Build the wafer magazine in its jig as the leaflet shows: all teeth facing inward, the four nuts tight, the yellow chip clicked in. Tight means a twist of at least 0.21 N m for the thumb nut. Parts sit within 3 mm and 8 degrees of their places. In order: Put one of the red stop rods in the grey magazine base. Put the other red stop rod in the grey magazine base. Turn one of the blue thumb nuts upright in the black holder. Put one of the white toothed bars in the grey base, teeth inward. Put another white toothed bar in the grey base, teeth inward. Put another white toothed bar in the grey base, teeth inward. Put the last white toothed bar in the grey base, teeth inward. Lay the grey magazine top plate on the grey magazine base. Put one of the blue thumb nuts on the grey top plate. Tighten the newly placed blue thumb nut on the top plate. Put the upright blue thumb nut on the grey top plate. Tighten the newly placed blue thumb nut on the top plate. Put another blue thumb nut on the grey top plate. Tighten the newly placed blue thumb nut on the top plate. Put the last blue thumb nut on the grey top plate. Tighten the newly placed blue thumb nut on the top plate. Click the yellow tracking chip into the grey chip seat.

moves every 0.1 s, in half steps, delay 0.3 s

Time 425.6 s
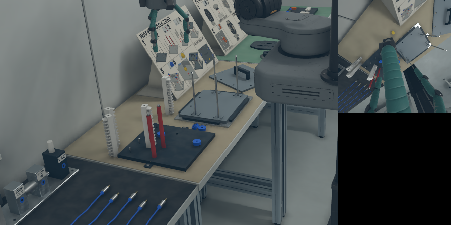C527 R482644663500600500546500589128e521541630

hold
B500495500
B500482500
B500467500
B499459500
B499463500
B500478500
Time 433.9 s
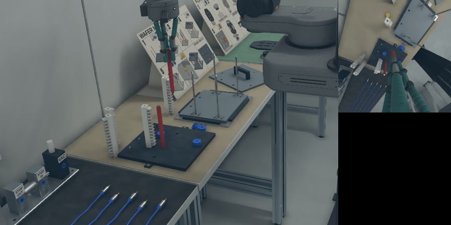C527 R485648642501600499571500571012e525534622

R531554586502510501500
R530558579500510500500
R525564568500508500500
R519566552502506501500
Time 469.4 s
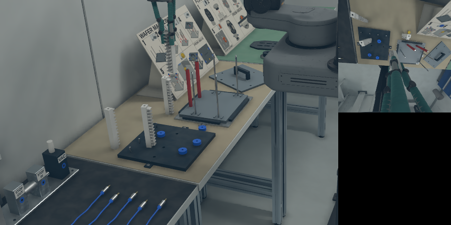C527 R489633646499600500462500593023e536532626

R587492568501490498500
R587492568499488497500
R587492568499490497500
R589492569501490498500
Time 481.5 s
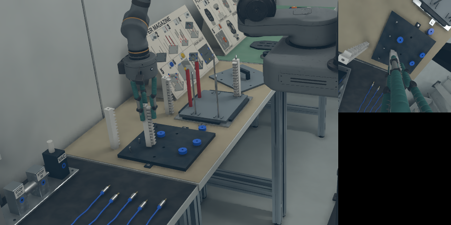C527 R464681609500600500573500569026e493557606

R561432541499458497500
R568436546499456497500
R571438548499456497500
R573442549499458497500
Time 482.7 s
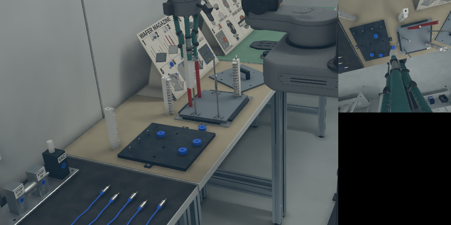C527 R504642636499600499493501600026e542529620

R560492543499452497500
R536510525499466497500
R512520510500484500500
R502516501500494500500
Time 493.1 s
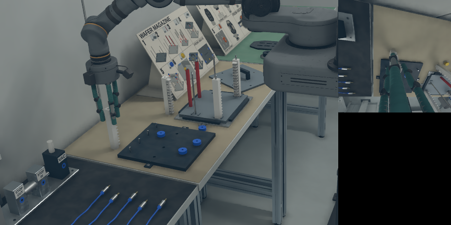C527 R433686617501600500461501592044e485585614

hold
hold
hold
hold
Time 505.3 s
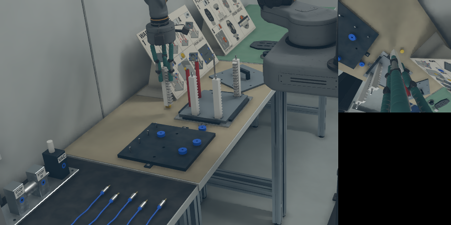C527 R479674671500600500420500560026e517560652

R536406521499554497500
R549412527499558497500
R561426534500558500500
R573442542500554500500e565472510
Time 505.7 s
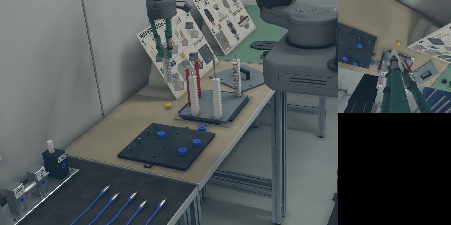C527 R482652673499600500446500584026e526548649

R583458548498552499500e565480518
R589472554498550499500
R592484554498550499500
R588492551501550498500
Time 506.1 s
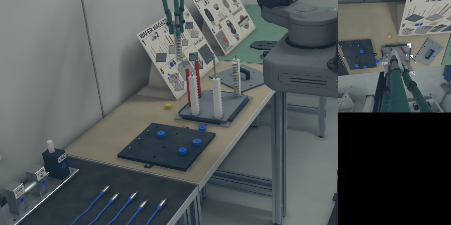C527 R494636680499600500486500599026e540539649

R580510546501550498500
R566524537501548498500
R537530524500534500500
R511528509500516500500
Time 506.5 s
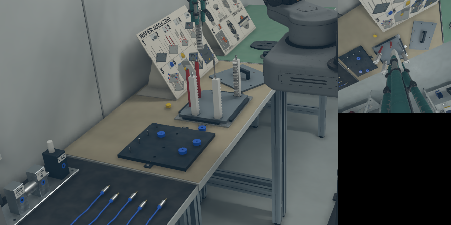C527 R514632692499600500524500597026e553536653

R500516500501506498500
R498504499
hold
hold
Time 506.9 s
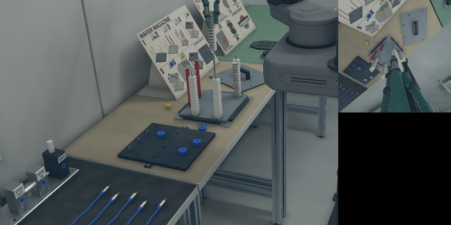C527 R523638697499600499548501588026e556537657

hold
R500504500
R499506497
R499508497
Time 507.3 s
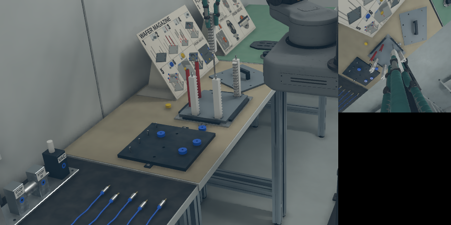C527 R523638697500600500549500587026e556537657

R500508500
R500510500
R500508500
R500508500
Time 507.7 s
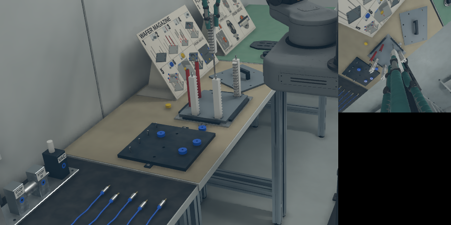C527 R523639697500600500549500587026e555537657

R500508500
R500508500
R500508500
hold
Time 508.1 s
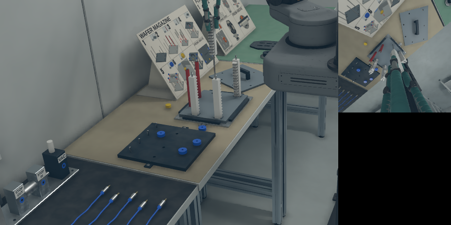C527 R523641697500600500549500587026e555537658

hold
hold
R500510500
R500526500
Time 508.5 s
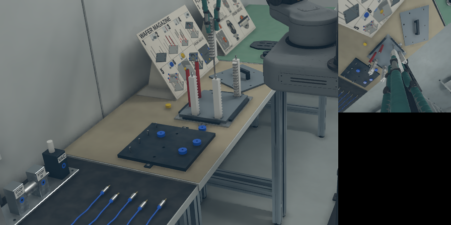C527 R523643697500600500549500587026e554538658

R498546499500498500500
R498562499
R500574500
R500576500
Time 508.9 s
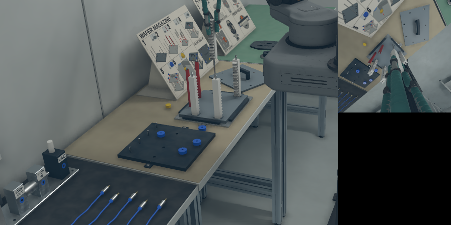C527 R523646697500600500549500587026e554539659

R500574500
R498574499
R498570499
R500562500
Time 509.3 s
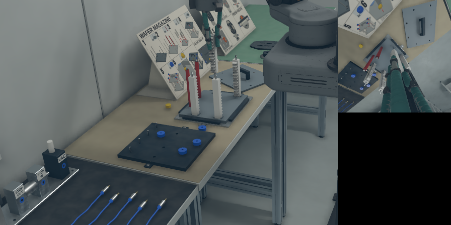C527 R523661697500600500548500588026e549545665

R500546500
R500528500
R500518500
R500512500
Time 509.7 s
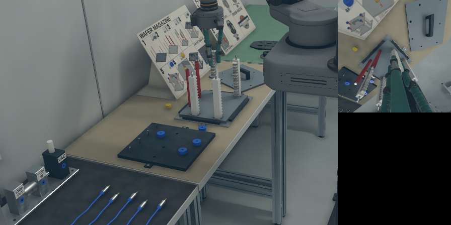C527 R523677697500600500548500588026e543553672

R498506499
hold
hold
R500502500500500500520
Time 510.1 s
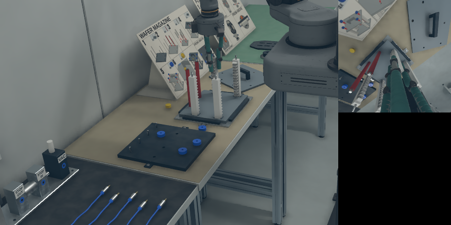C527 R523682697500600500548500588026e542557674

hold
hold
hold
R500500500
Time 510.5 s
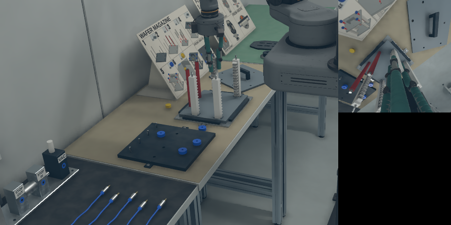C527 R523682697500600501548499588027e542557674

hold
hold
hold
R500488500
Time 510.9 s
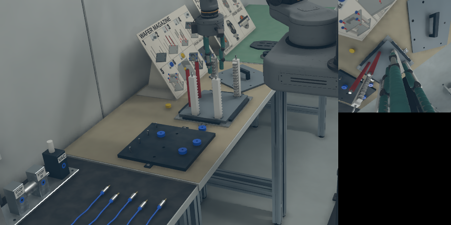C527 R523682697500600500548499588046e542557674

R500472500
R500446500
R502422501500502500500
R506408506500508500500
R513410513500514500503
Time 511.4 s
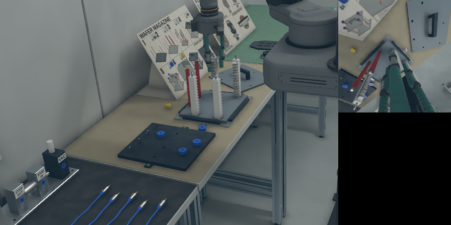C527 R523679697500600501548499588046e543555672

R532444539498522499503
R549488564498526499500
R554530575498524499500
R553552574498520499500
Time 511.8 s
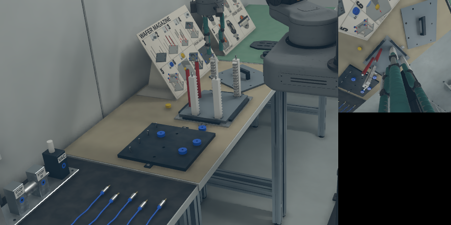C527 R524661698500600501553499585048e549544665

R550560570500518500500
R551560568502516501504
R551560568502516501500
R553562569503516499504
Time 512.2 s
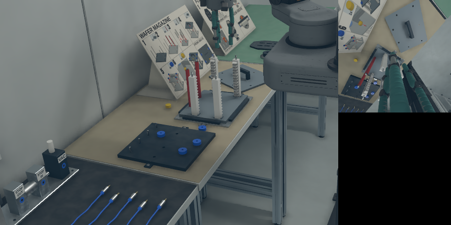C527 R535664713500600499567500574049e555550675

R551566568503518499500
R546568562503518499500
R538572552502516501500
R527570539503514502500
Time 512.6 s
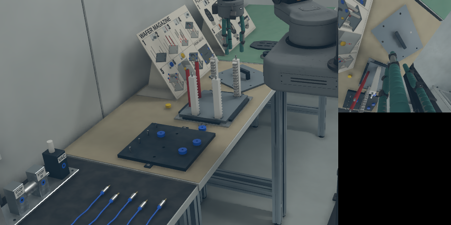C527 R546677727500600499575501566055e561563688

R517556522504512500500
R504536509
R496516502503502499500
hold
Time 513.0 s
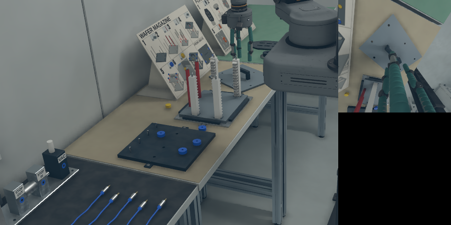C527 R554693738500600498583501556055e566580697

R502500501
hold
hold
hold
